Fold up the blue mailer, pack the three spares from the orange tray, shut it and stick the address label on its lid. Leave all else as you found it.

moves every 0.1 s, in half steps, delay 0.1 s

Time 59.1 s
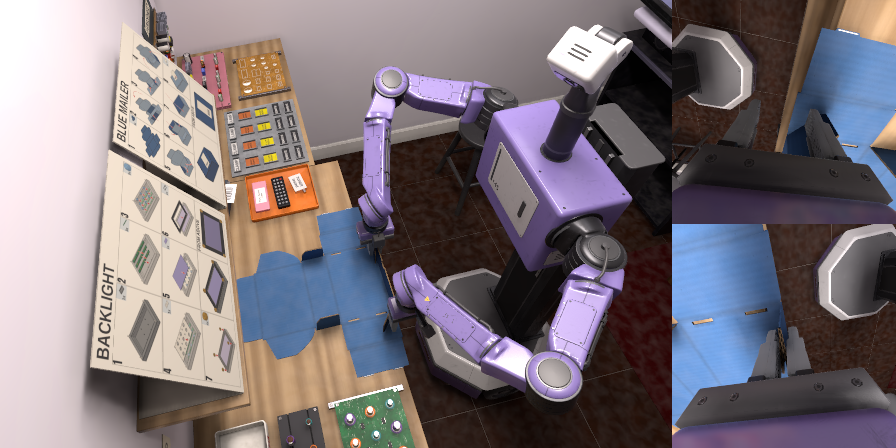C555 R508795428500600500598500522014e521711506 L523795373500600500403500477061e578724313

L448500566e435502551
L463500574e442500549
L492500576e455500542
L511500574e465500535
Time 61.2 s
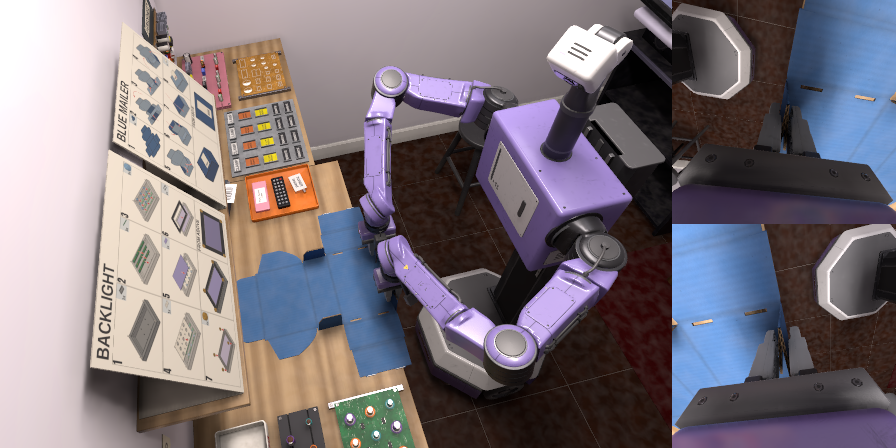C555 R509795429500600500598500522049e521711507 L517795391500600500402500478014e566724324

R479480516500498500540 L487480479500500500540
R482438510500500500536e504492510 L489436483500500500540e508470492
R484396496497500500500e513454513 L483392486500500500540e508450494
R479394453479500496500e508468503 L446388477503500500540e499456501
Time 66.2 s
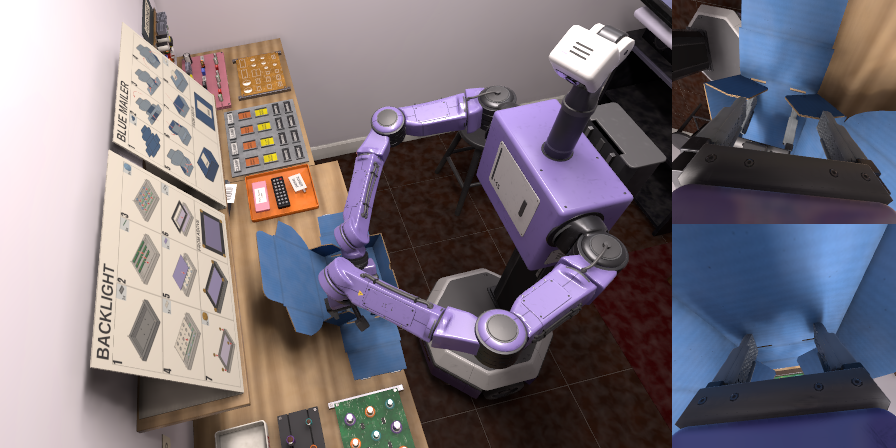C555 R498799385511584448598500520075e519733490 L498780377514598513403516480094e562722328

Re501508499 L537536506499500513500e534516460
L517534500496500518500
L501528496497500514500
L493522496499500507500
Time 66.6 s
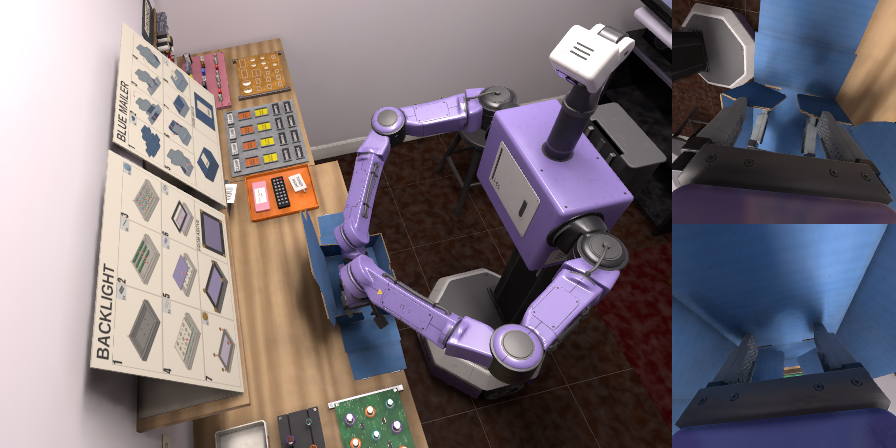C555 R498799385511584448598500520075e519733490 L502783378504599511402506480094e567723322

L489520494499500504500
L487522493500500506492
L487522493499500507500
L489522494499500507493
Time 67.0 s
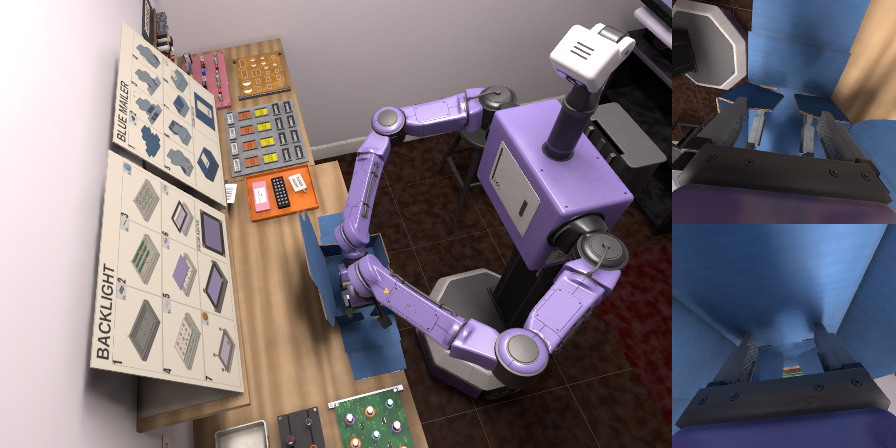C555 R498799385511584447598500520075e519733490 L501783377500599511402502480084e568724321

hold
hold
hold
L497518497500500497497
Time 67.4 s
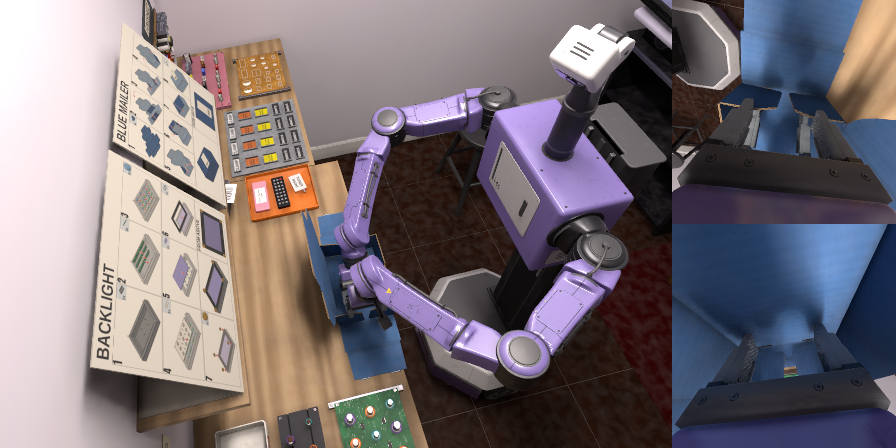C555 R498799385511584447598500520075e519733490 L500784377497599510402499480078e569724321

hold
hold
hold
R494470508
R493420521501502499497e496454535
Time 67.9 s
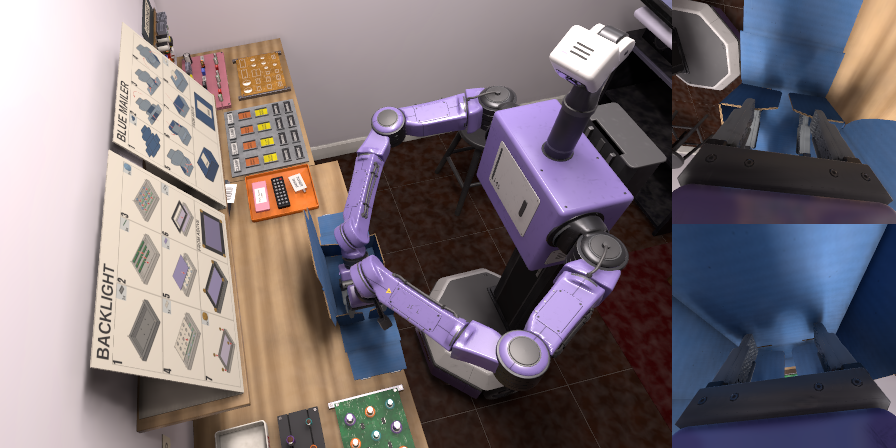C555 R498799385511585448598500520075e519733490 L500784377497599510402499480074e569724321

R490376541501506499500e496432555
R490364564503510494487e500426571 L499516499500500497500e499508501
R487396598507524487500e510432595
R484436629511536480488e518444609
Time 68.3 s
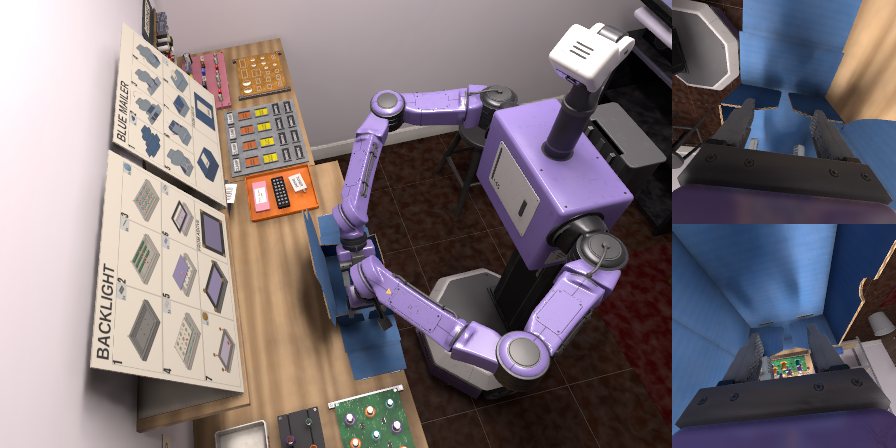C555 R497778397509585449599496512047e519722501 L500784377496599510402498480074e569724321

R484468651514546475500e530460623
R484484663516550473487e538472623 L499516499
R484490665517552472500
R484494665516554470491
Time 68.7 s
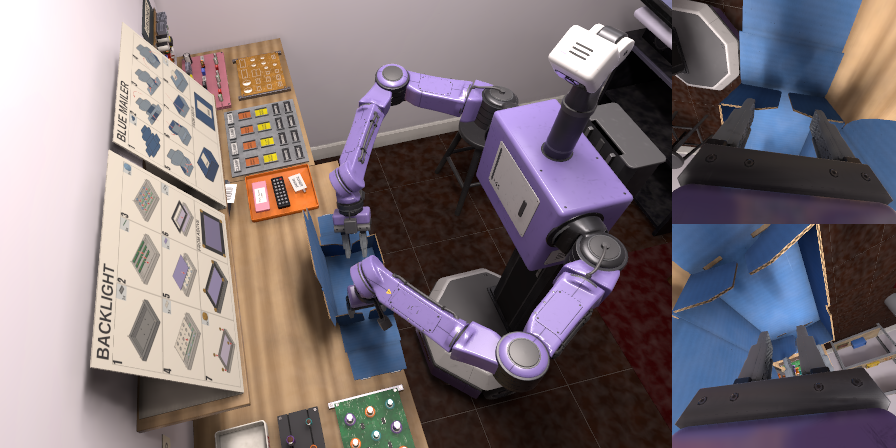C555 R494775419508588453598484487034e525716521 L500784377496599510402498480074e569724321

R489504661516558467500
R494516653513564465493e565500602
R501528646510568462500
R504538640506572460492
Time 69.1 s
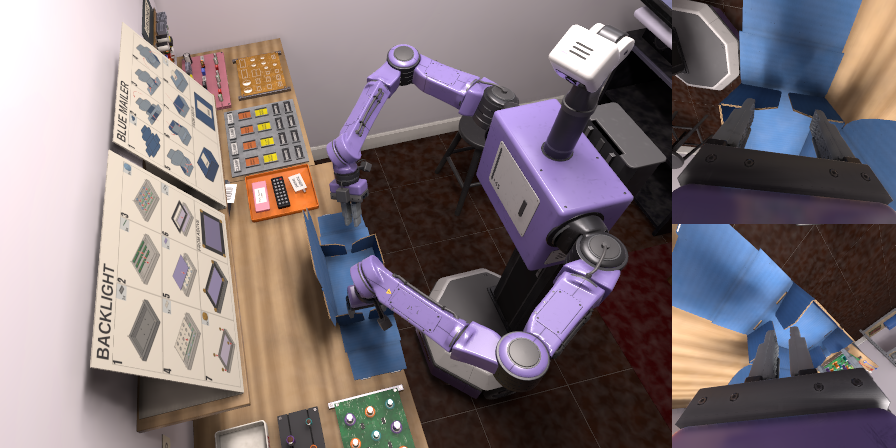C555 R493777447508589456580468450010e534715538 L500784377496599510402498480074e569724321

R507542637506576460500
R507546634506576460496
R508546633507576459500
R508552624506574460495
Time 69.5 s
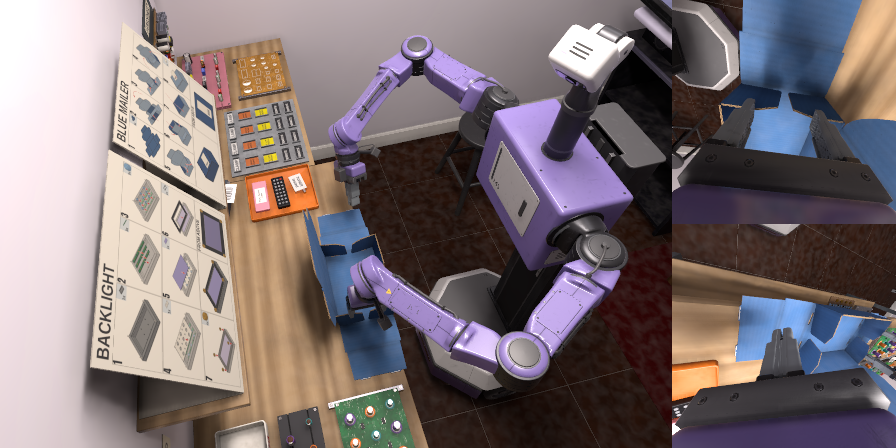C555 R495783467509589455549457425001e547717550 L500784377496599510402498480074e569724321

R507574595504560467500
R507592561503542477500
R504580530503524486500
hold
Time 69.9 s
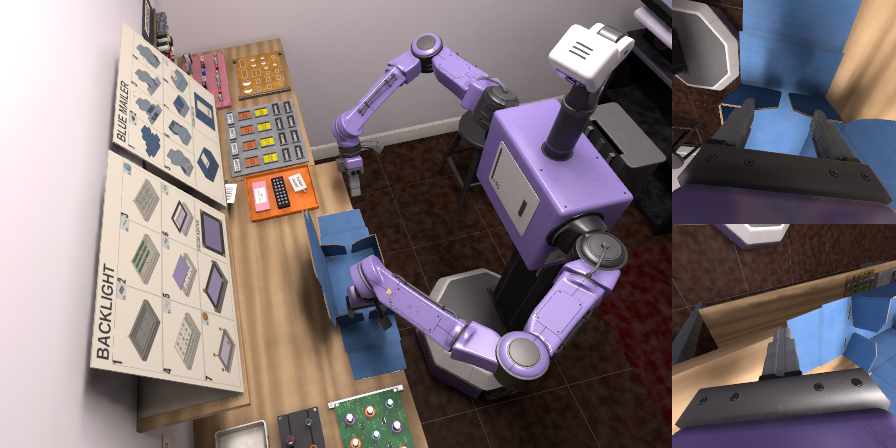C555 R496795479509588454519453414000e553721555 L500784377496599510402498480074e569724321

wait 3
R497502500
hold
hold
R496502499
R494502497e499506501
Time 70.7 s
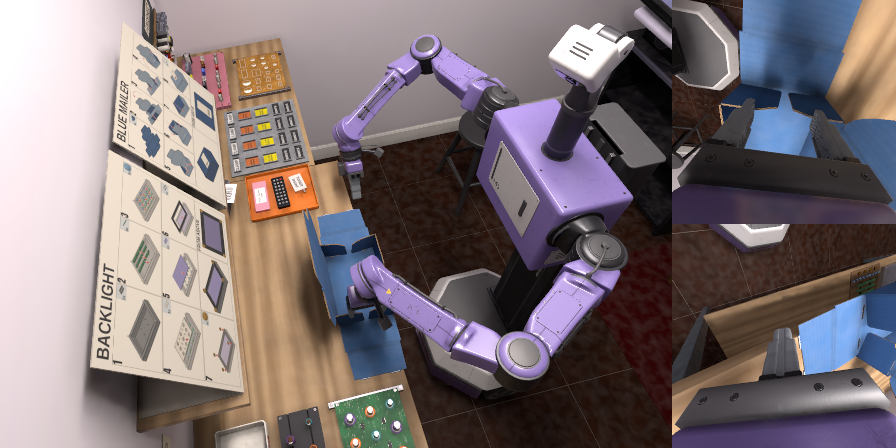C555 R496797480509588454517453413000e553721554 L500784377496599510402498480074e569724321

hold
hold
hold
hold
